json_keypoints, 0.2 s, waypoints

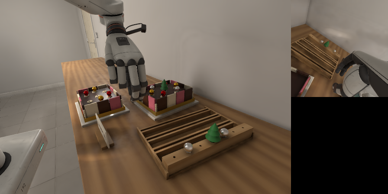R 537 33 939, -3 0 -100, 5 -100 0, 35, tips 21 38 176, 34 94 178, 9 95 178, -14 57 94, -30 56 85. Camera 438 -406 1121, 27 87 -41, 94 -33 -6
{"arm": {"points": [540.1, 33.7, 1058.7, 535.4, 61.1, 938.7, 538.0, 5.8, 938.8], "thumb": [20.9, 38.0, 176.3], "index": [33.8, 94.2, 178.1], "middle": [9.3, 95.0, 178.3], "ring": [-13.8, 56.8, 93.6], "little": [-30.3, 55.6, 84.7]}}

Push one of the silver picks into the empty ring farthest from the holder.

{"arm": {"points": [556.8, -13.9, 1053.0, 553.7, 12.2, 932.7, 556.7, -43.0, 933.3], "thumb": [21.1, 37.8, 176.8], "index": [33.8, 94.3, 178.1], "middle": [9.3, 94.6, 178.2], "ring": [-13.9, 56.7, 93.5], "little": [-29.6, 55.1, 84.9]}}
